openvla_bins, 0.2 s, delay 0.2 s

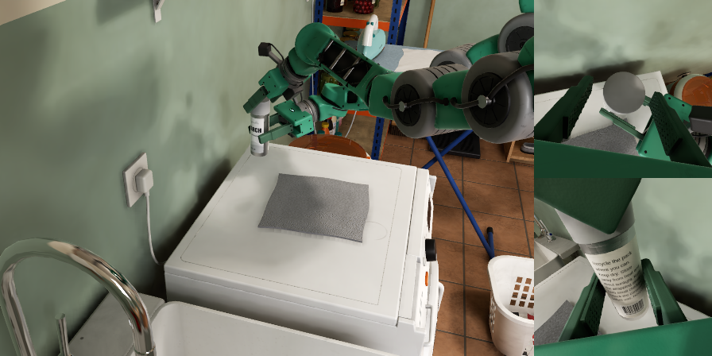R -30 -107 1330, -87 41 -28, -47 -48 75, 45. L -16 -183 1290, -51 37 78, 68 -38 63, 76. Camera 747, 2 -85 -53

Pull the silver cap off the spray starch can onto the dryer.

128 128 128 128 128 128 87 128 128 129 128 128 128 88
